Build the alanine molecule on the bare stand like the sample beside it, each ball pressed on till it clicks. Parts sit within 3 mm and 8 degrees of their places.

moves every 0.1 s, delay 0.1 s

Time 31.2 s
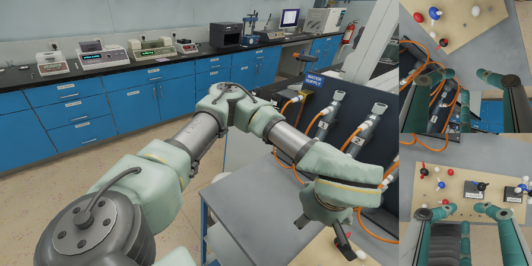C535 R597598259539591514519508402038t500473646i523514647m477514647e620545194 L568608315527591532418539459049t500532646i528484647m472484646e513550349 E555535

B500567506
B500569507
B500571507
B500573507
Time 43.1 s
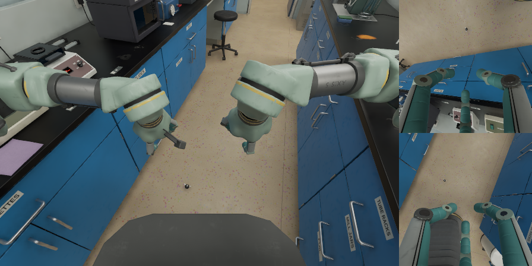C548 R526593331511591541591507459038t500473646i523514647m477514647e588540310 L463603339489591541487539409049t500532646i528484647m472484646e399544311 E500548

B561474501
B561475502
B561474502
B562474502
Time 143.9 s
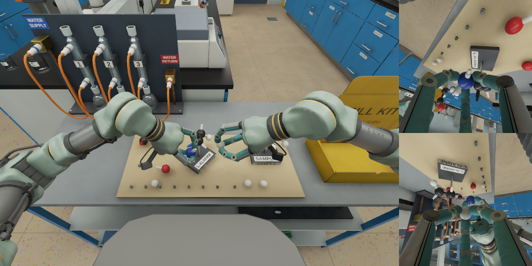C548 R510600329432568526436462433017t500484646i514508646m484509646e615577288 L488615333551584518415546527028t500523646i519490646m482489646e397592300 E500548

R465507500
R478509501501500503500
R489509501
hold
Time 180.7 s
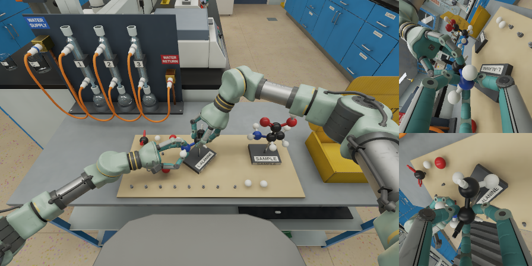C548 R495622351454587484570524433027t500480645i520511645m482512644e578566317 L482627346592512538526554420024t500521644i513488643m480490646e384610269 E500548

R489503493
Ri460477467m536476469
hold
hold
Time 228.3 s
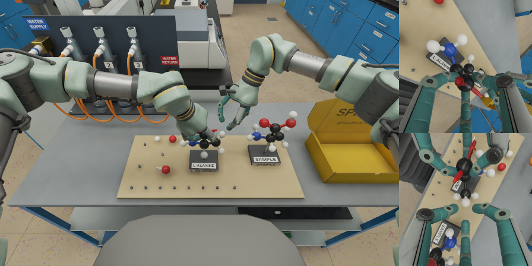C548 R521609358467592482503520598032t500476646i520512646m478512646e585551315 L499611348534590528514466593026t500520644i517489645m481489645e411543318 E500548

Li462524466m539523467
hold
hold
L499498499
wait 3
Lt500480490i473516482m527516483
Lt500496499i495503498m505503498
Lt500501500i501500500m499500500
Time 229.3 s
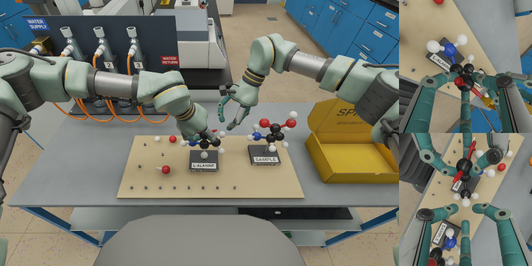C548 R521609358466592482503520598032t500476646i520512646m478512646e586551315 L499611347534590528514466593026t500520644i517489645m481489645e411543318 E500548

Lt500502500i502499500m499499500
Lt500503500i502499500m498499500
L500500498t500503500
Lm499500499
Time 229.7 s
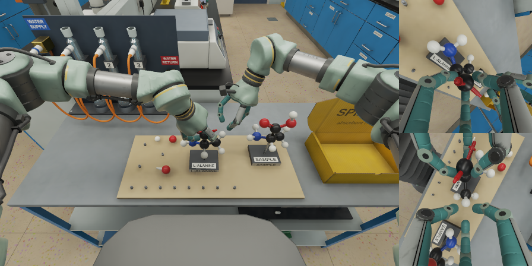C548 R521609358467592482503520598032t500476646i520512646m478512646e586551315 L499610348534590528514466593033t500523645i520487646m478487646e411543318 E500548

Lt500500499
L500499498t500501500i503499500m499500500
Lt500503501i504499500m498499501
Rt500493500i507504500m495503500 L499496498t500504502i504499501
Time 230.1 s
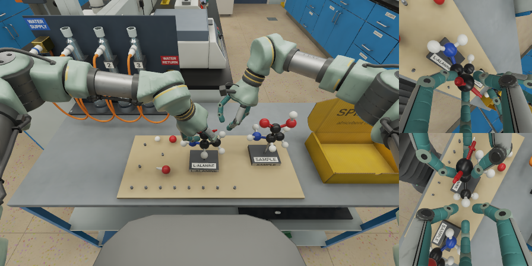C548 R521609358467592482503520598032t500476646i520512646m478512646e586551315 L499611347534590528514466593037t500526645i523486646m476486646e412543318 E500548

L497491497m498499501
R498496498 L494484495t500502501
R495490496501502499500 L490477491499498499500i501500500
R489480493503503498500 L484474485497494498500t500502500i502499500m498499500
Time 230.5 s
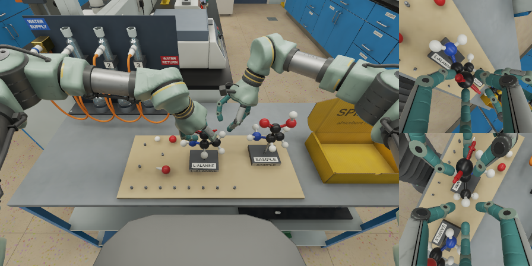C548 R520608358467592482503520598045t500469646i527515646m474515646e586551314 L498608346534590528514466593042t500529646i525485647m475486646e411541318 E500548

R481467489505506496500 L476476476493487495500
R473456485506508495500 L467485472488479493500m499499500
R467449482507510494500 L459499475483470490500
R462449480508512493500 L455514487480464488500
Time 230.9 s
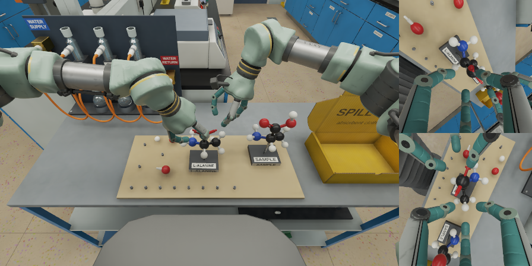C548 R514598355470595489510515598046t500469646i527516646m474515646e585546315 L490601339535590525497474597046t500531646i527484647m473485647e402538314 E500548

R458454478510514493500 L456528506480464488500
R454465476511515493500 L461537524481467490500e474536484
R451481474512516493500 L468541539484473492500e487532491
R450499473513517493500 L474542547487477494500
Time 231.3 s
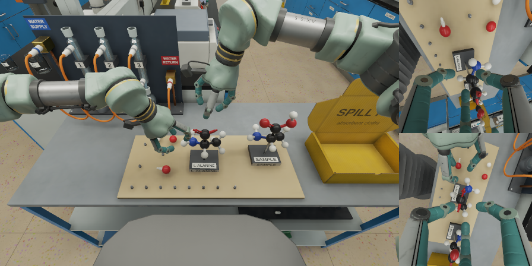C548 R501584349477597504527502596046t500469646i527516646m474515646e579534316 L476610342538591519456499590046t500531646i527484647m473485647e389549307 E500548

R452519474513516494500 L478543551489480495500
R457534476512515495500e453514511 L481541552490482496500
R462545479510513496500 L482539551491484496500
R467552481509512497500 L485534546493486497500
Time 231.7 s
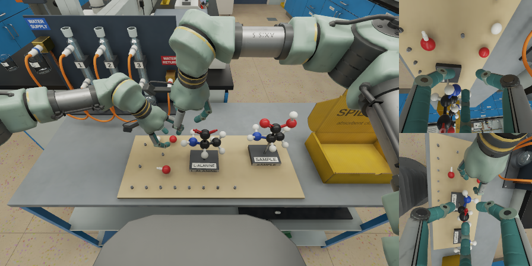C548 R485590342487597522543485589046t500469646i527516646m474515646e564532320 L469625359539591515437514576046t500531646i527484647m473485647e390558307 E500548

R470555483509510498500 L489526536495489498500
R473557484508509498500 L493517524497493499500
R475558485508508499500 L497508512
R477558486507508499500e461541499 L499502504500498500500e506503503
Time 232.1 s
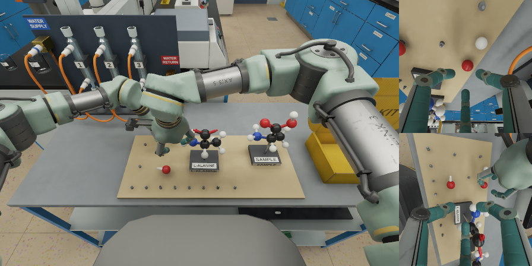C548 R474609336494594532553476581046t500469646i527516646m474515646e549541322 L465634371540591514429521567046t500531646i527484647m473485647e396565310 E500548

R478556487507508499500e461539496 L501499500500499500500
R480551488507507499500e461528494
R485539491506505499500 L501498499
R490526493
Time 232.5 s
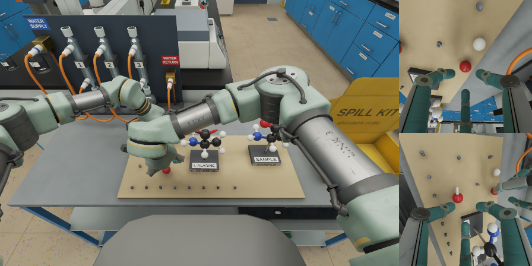C548 R467628333499592540559468574046t500469646i527516646m474515646e536553321 L465635372540591514428522566046t500531646i527484647m473485647e398565310 E500548

R496513496
hold
hold
R501499499
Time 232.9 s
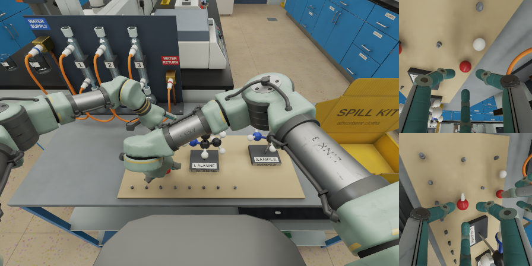C548 R465633332499591542560467573046t500469646i527516646m474515646e530556320 L465635372540591514428521566046t500531646i527484647m473485647e398565310 E500548

hold
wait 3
R502498499 L502498499
hold
hold
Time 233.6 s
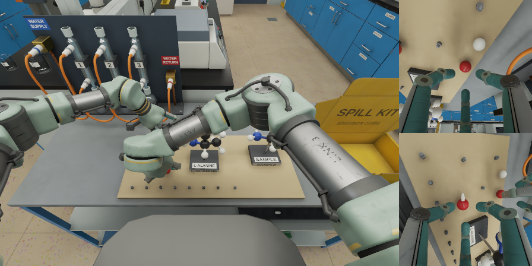C548 R465633332499591542560467573046t500469646i527516646m474515646e531556320 L465635372540591514428521566046t500531646i527484647m473485647e398565310 E500548

hold
R501503500500501500500 L502503499t500498500i498501500m502501500
R502508502500502500500 L503508499t500497500i495503499m504503499
R502515504501503501500 L505516500t500499500i499501500m501501500
R502520505501503501500 L506521501
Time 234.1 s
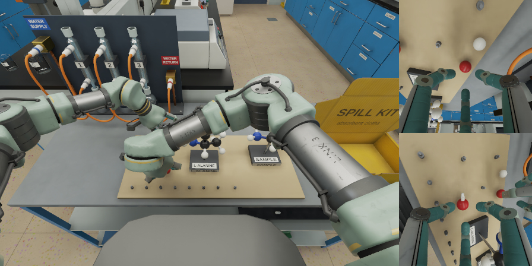C548 R465634332500591542561467572046t500469646i527516646m474515646e530557320 L465636372540591514428521566042t500529646i525485647m475486646e398566311 E500548

R501522505 L507523501
R501521504 L506521501
R501516503 L505517500
R501511502 L504511499
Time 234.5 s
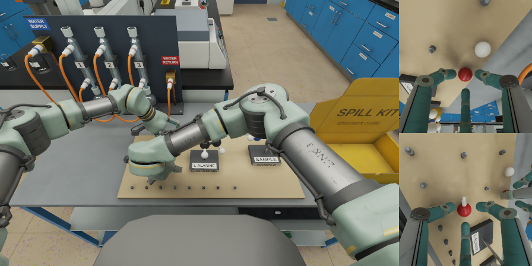C548 R466641334500590543563467570046t500469646i527516646m474515646e530562319 L467643373540591514428522566042t500529646i525486647m475486646e401571311 E500548

R500506501 L503506499
hold
hold
Rt500503500i497498500m503498500 Lt500497500i496502500m503502500
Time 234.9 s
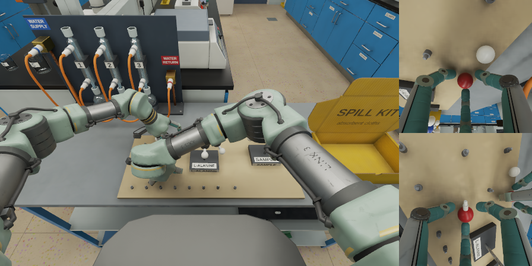C548 R466645335500590543563467570046t500469646i527516646m474515646e530565319 L468647373540591514428521566042t500529646i525486647m475486646e403573311 E500548

Rt500511500i490495500m510494500 Lt500489500i490506500m510505500
Ri491495500m510494500 Lt500496499i494504498m506503498
Rt500509500i491495500m505498500 Lt500490496i487508494m513507494
Rt500501500i496498500 Lt500491496i488507494m512507494
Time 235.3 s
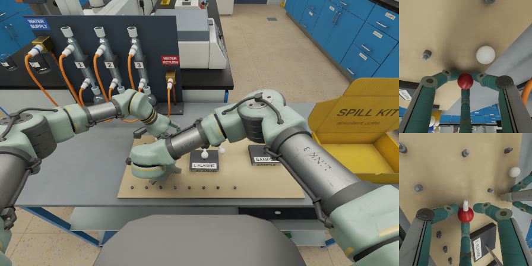C548 R465645335500590543563467570029t500478646i520512646m480511647e530565319 L468647373540591514428521566028t500522646i519489647m481489646e403573311 E500548

Rt500503498i495497497m507496496 Lm510506496
Rt500508496i490493494m513492493
Rt500509496i489493494m514492493
Rm512493495 Lm510506496
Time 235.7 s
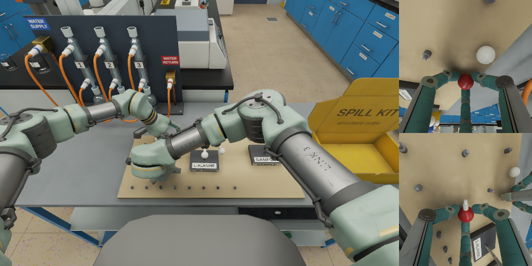C548 R465645335500590543563467570026t500479646i519511646m482510646e530565319 L468647373540591514428521566026t500521645i518490646m482490645e403573311 E500548

hold
hold
R501495499 L500495498
R501490499 L499490498
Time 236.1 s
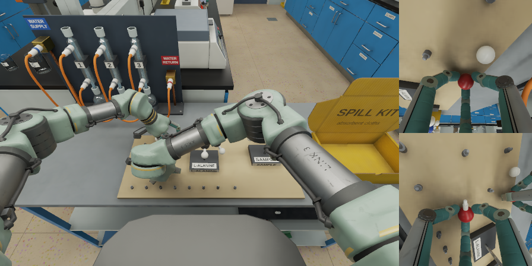C548 R466645335500590543563467570026t500479646i519510646m482510646e530565319 L468647373540591514428521566026t500521645i518490646m482490646e403573311 E500548

R503480499499500501500 L498483497500500499500
R505471500497500502500e508476505 L498476495500500497500
R512460502494500505500e524471508 L500470490498498490500
R518452504490500509500e542471509 L503465485496497483500
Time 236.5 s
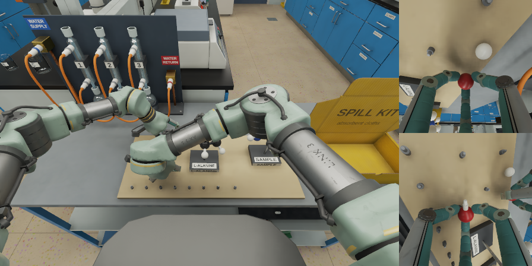C548 R466640335499591542563468571026t500479646i519510646m482510646e531561320 L467643372541590514429522566026t500521645i518490646m482490646e401571311 E500548

R526444505487500514500 L506462479493495475500
R532440507485499517500t500510496i488494494m512492494 L509460475492493469500t500491497m511506495
R536438508485499520500t500511495i486493493m514491493 L511458472492491466500
R538438508485499522500t500513494i485492492m516490491 L511456470492490465500t500490496i487507494m513507494
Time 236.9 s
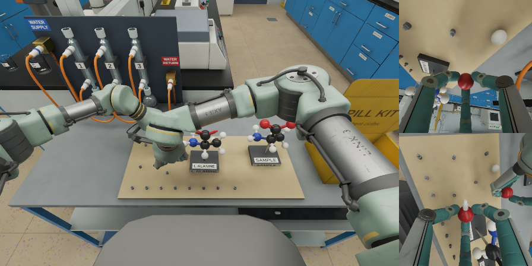C548 R473624337487595529566486574026t500479646i519510646m482510646e549552322 L469631367561578511433543561026t500521645i518490646m482490646e391572305 E500548

R540440508487501525500i484491492m517490491 L512453469492489464500t500488495i485509493m515509493
R544443508489502527500e582517478 L513453468492488464500i484509492m515509492
R550451509493504529500 L515453467493487466500
R556459510498505531500 L516456468494487468500
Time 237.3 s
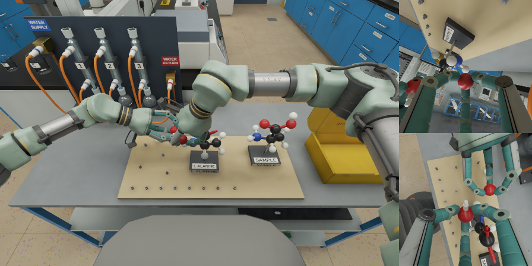C548 R485604339461591515566516574025t500479646i518511646m482509646e577551318 L473616357586549514450573548025t500521646i518490646m482490646e381581292 E500548

R561473510504507532500 L519465473496489474500
R563488510509509531500 L521478479497492481500
R562506510514511528500 L520491487499496489500
R557519510517512523500 L517499494t500492496i490506495m510506495
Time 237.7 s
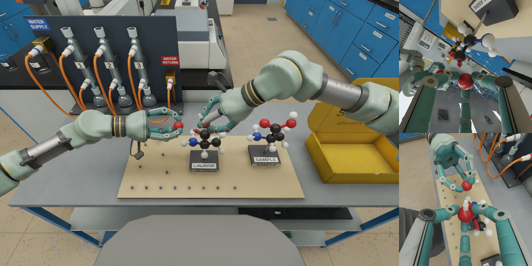C548 R505592344430568522560539570025t500479646i518511646m482509646e611567296 L480602348595520525471588537025t500521646i518490646m482490645e376590282 E500548

R541526507516510517500 L510502498
R523525504514508511500 L505501499
R505519502t500509497i490493496m512494495 Lm510506496
R494512500505502502500
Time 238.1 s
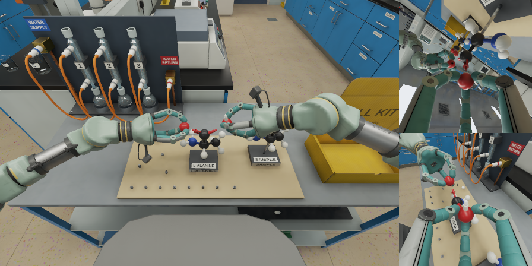C548 R518598347422549540560539570025t500479646i518511646m482509646e620576282 L483602347595517526474589537026t500521645i518490646m482490646e377592282 E500548

R492505500i490493495
R495502499t500509496i489493494
hold
hold
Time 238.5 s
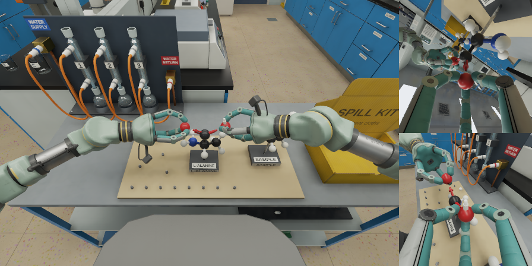C548 R517602347422546543561537570025t500479646i519511646m482510646e620580281 L483603347595517526474589537026t500521645i518490646m482490646e377592282 E500548

hold
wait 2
R498499499 L499499499
hold
L499499499
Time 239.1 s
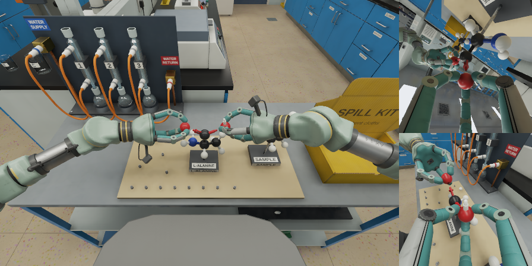C548 R516602347422546543561537570025t500479646i519511646m482510646e619580281 L483603347595517526474589537026t500521645i518490646m482490646e377592282 E500548

hold
hold
Rt500516493i481489490m519488489 Lt500485493i482510490m518511489
Rt500524487i471483481m529483480 Lt500477487i473516481m528517480
Rt500525486i470483479m530482478 Lt500476487i471517480m529517480
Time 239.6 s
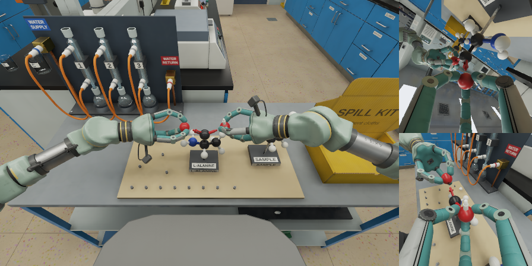C548 R516602347422546543561537570025t500480646i518511646m483509646e619580281 L483603347595517526474589537025t500521645i518491646m482491645e377592282 E500548

Ri470482479 Lt500476487
hold
Lm528517480
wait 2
R499499498 L501499499
R497500498 L503500499
R495502498501500501500 L506500500
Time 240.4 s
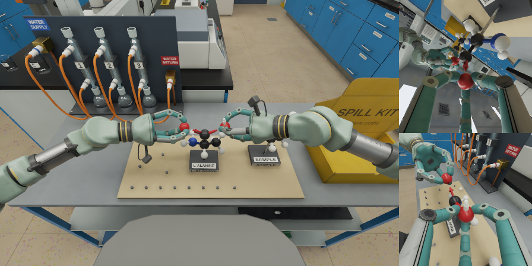C548 R516602347422546543561537570024t500480645i518511646m483509646e619580281 L483603347595517526474589537024t500521645i517491645m483491645e377592282 E500548

R494502498 L507501500
R494503499 L507501499
R494502499 L506502499
R494502499 L506502498
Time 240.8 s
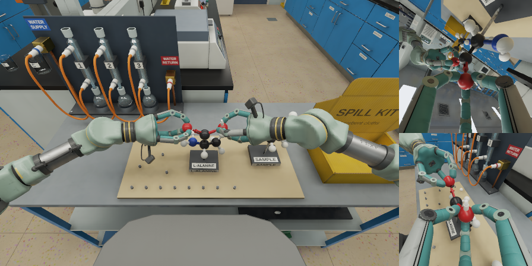C548 R514603347422545543560537570024t500480645i518511646m483509646e618582281 L485604348595517526474589537024t500521645i517491645m483491645e378592283 E500548

R493502498 L507502499
R493502498 L507502499
R493503499 L507502499
R494502499 L506502499
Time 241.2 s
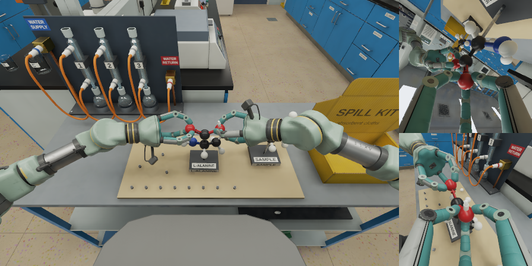C548 R512605347422545543561537570024t500480645i518511646m483509646e616584282 L488605347595517526474589537024t500520645i517491645m483491645e380593284 E500548

R494502499 L506502499
R500498499t500527483i467479474m533481474 L500498499t500472483i467520474m534520474
Lm534520473
R501499499t500526484
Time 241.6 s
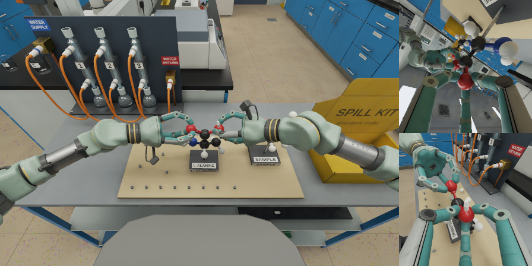C548 R512605347422545544561537570023t500481645i518511646m483510646e616584283 L488605348595518526473589537024t500520645i517491645m483491645e380593285 E500548

hold
hold
hold
R498500499t500523487i471481479m530483479 L502500499t500477487i472517480m528517480
R496501499 L504501499
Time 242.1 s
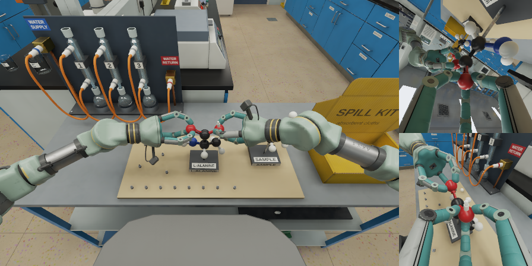C548 R512605347422545543560537570023t500481645i518511646m483509646e616584282 L488605348595517526474589537024t500520645i517491645m483491645e380593284 E500548

R494502499 L506502499
R492503499t500526484i467479474m533481474 L508503499t500473485i468519476m532519476
R490504499t500529481i464477469m536479469 L510504499t500471482i465521472m535521471
R489505499t500532479i461475465m539477465 L511505499t500468479i463523467m538523466
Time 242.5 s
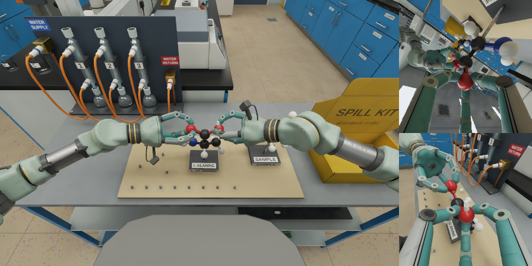C548 R512605348422545544561536570023t500482645i519511645m484510645e616584283 L488605348595517526473589537024t500520644i517490645m482490645e380593285 E500548

R489505499i460476465m539477464 Lt500469480i462522466m539522466
Rt500530480
Rm538476465
hold
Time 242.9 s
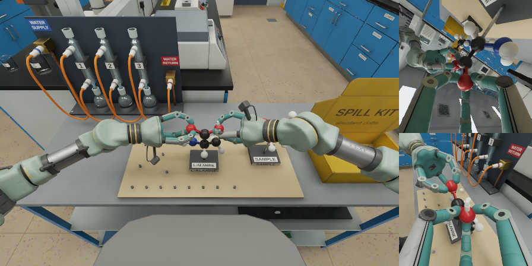C548 R511605348423545545561536570023t500483644i519512645m485511645e616585284 L488605349595517527473589537023t500519644i516489644m482490645e381594286 E500548

hold
R489505499498500500500 L512504499
R488505499 L513505498
hold
R489505499498499501500
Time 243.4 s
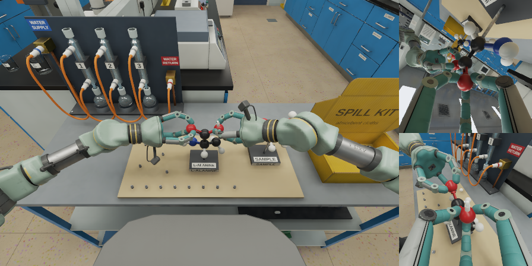C548 R511605348423545545562536569023t500483643i519512645m485511645e615585284 L488606349595517527473589537023t500519643i516489644m482490645e381594286 E500548

hold
hold
hold
L512504499499501500500
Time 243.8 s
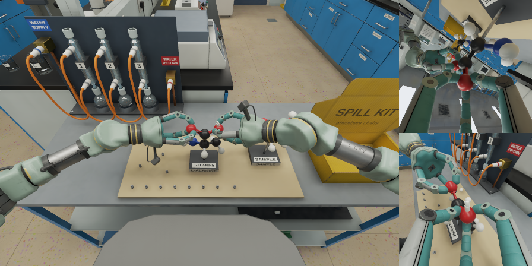C548 R511605348423545545562537569023t500483643i519512645m485511645e615586284 L489606349595517527473589537023t500518643i515489644m481490645e381594286 E500548

hold
hold
hold
R493503499 L508502498
R496501499 L505500498
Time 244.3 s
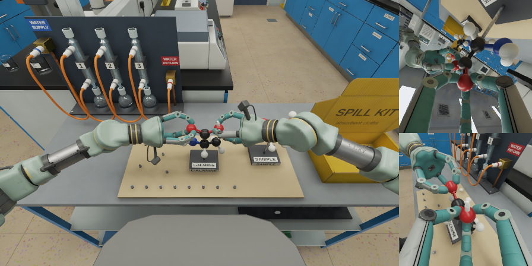C548 R511605348423545545563537569023t500483643i519512645m485511645e615586284 L489606349595518527473589537023t500518643i515489644m481490645e381594286 E500548

R500499499 L501498499
R502497500 L499496499
R502497499 L498496499
R502497499
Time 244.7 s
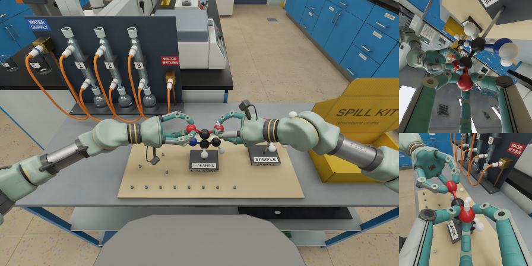C548 R511605347423545544562538569023t500482644i519511645m485510645e616585283 L488605348595518526473589537023t500519644i516489645m482490645e380593285 E500548

Lt500472484i465521471m536520471
Lt500469480i462523466m539522466
Rt500531479i460477466m538477465
hold
R500498499 L500498499500500500500
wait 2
